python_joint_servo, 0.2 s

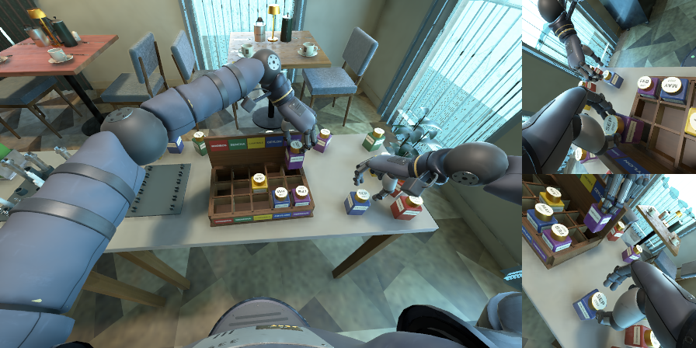R joints 60 95 -69 134 -109 46 -156, 405 -321 116, 0 0 -100, 93 38 0, 42, tips 15 18 125, 24 75 126, 7 76 125, -10 40 66, -22 39 59. L joints 88 -5 -83 49 118 -79 -81, 542 -146 163, 10 -9 -99, 63 78 0, 29, tips 15 -23 124, 23 -68 125, 6 -68 125, -10 -42 56, -22 -42 50. Torso joints 665. Base. Head -5 51. Camera 127 -6 551, 63 -5 -78, -9 -100 0
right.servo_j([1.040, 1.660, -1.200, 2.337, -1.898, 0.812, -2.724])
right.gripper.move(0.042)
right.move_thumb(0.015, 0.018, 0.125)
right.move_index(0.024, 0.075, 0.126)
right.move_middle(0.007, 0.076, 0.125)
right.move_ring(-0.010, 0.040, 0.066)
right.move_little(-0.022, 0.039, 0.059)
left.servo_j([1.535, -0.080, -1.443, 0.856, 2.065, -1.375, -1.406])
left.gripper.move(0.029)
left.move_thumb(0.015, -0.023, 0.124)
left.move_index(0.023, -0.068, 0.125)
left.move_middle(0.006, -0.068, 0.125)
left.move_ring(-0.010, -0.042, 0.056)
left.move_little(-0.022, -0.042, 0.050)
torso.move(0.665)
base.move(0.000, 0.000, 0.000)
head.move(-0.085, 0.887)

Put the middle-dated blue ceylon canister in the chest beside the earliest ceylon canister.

right.servo_j([1.039, 1.660, -1.202, 2.338, -1.901, 0.811, -2.722])
right.move_middle(0.007, 0.076, 0.126)
left.servo_j([1.505, -0.072, -1.447, 0.868, 2.046, -1.353, -1.416])
left.gripper.move(0.014)
left.move_thumb(0.015, -0.035, 0.122)
left.move_index(0.023, -0.063, 0.124)
left.move_middle(0.006, -0.061, 0.123)
left.move_ring(-0.010, -0.042, 0.057)
left.move_little(-0.021, -0.042, 0.051)
torso.move(0.666)
head.move(-0.084, 0.885)
